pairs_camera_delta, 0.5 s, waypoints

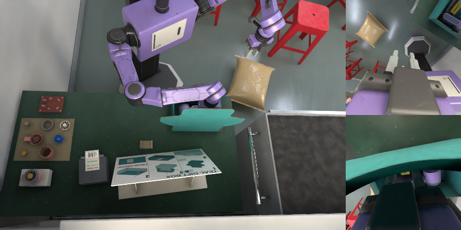R 159 5 1226, -9 51 85, -99 -1 -10, 43. L 356 -283 1133, -11 34 93, -95 24 -20, 30. Base. Camera 1214, 11 -34 -93

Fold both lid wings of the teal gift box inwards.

R: position x=-44 y=-36 z=-51 rotation rx=+2.4 ry=-7.4 rz=-20.1 grip=-13 | L: position x=+23 y=+36 z=-26 rotation rx=-2.9 ry=+8.8 rz=+23.4 | base forward=-1 left=+0 turn_left=+0.0
